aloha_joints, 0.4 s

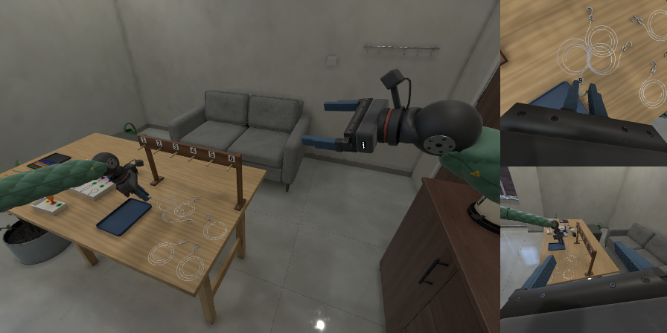R joints 63 46 -47 134 -111 43 -1, 629 6 542, 40 89 -21, 88 -31 35, 110. L joints 33 79 -46 93 -81 59 -48, 709 651 103, 27 -34 -90, -77 -63 0, 18. Torso joints 731. Camera 147 28 730, 80 23 -55, 27 -96 0
[0.573, 1.387, -0.805, 1.615, -1.405, 1.023, -0.832, 0.16, 1.107, 0.795, -0.825, 2.335, -1.933, 0.759, -0.013, 1.00, 0.731]

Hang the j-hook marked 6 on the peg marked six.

[0.574, 1.386, -0.805, 1.616, -1.408, 1.024, -0.829, 0.00, 1.107, 0.796, -0.825, 2.335, -1.933, 0.759, -0.012, 1.00, 0.731]
